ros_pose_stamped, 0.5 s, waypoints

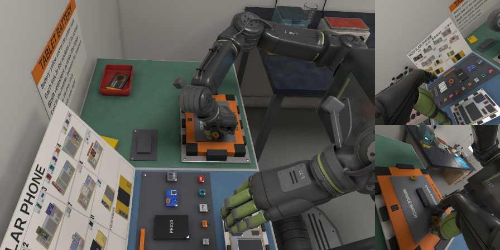R 424 -61 42, -1 1 -100, -85 -53 0, 26, tips 15 26 124, 23 67 126, 7 67 125, -10 40 66, -21 39 60. L 409 296 248, 0 0 -100, -100 0 0, 96, tips 15 12 123, 21 -106 124, 4 -106 125, -13 -107 122, -28 -104 102. Base. Camera 575 534 710, -7 -68 -73, -100 3 7
right_pose: {position: {x: 0.4235, y: -0.0613, z: 0.0424}, orientation: {x: -0.874, y: 0.486, z: 0.005, w: 0.001}}
right_gripper: {position: 0.0257}
right_thumb: {thumb_x: 0.0154, thumb_y: 0.0262, thumb_z: 0.1245}
right_index: {index_x: 0.0233, index_y: 0.0672, index_z: 0.1256}
right_middle: {middle_x: 0.0066, middle_y: 0.0668, middle_z: 0.1249}
right_ring: {ring_x: -0.0096, ring_y: 0.0404, ring_z: 0.0658}
right_little: {little_x: -0.0212, little_y: 0.0390, little_z: 0.0597}
left_pose: {position: {x: 0.4093, y: 0.2958, z: 0.2478}, orientation: {x: 0.707, y: -0.707, z: 0.001, w: 0.001}}
left_gripper: {position: 0.0960}
left_thumb: {thumb_x: 0.0151, thumb_y: 0.0120, thumb_z: 0.1231}
left_index: {index_x: 0.0211, index_y: -0.1057, index_z: 0.1242}
left_middle: {middle_x: 0.0040, middle_y: -0.1062, middle_z: 0.1253}
left_ring: {ring_x: -0.0125, ring_y: -0.1069, ring_z: 0.1215}
left_little: {little_x: -0.0281, little_y: -0.1044, little_z: 0.1022}
base: {forward: 0.0000, left: 0.0000, turn_left: 0.000}

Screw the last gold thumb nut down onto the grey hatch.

right_pose: {position: {x: 0.4230, y: -0.0600, z: 0.0425}, orientation: {x: -0.871, y: 0.492, z: 0.001, w: -0.001}}
right_gripper: {position: 0.0122}
right_thumb: {thumb_x: 0.0145, thumb_y: 0.0310, thumb_z: 0.1246}
right_index: {index_x: 0.0234, index_y: 0.0575, index_z: 0.1257}
right_middle: {middle_x: 0.0066, middle_y: 0.0602, middle_z: 0.1255}
right_ring: {ring_x: -0.0096, ring_y: 0.0401, ring_z: 0.0659}
right_little: {little_x: -0.0214, little_y: 0.0393, little_z: 0.0595}
left_pose: {position: {x: 0.4088, y: 0.2963, z: 0.2477}, orientation: {x: 0.707, y: -0.707, z: 0.001, w: 0.002}}
base: {forward: 0.0001, left: -0.0001, turn_left: 0.000}
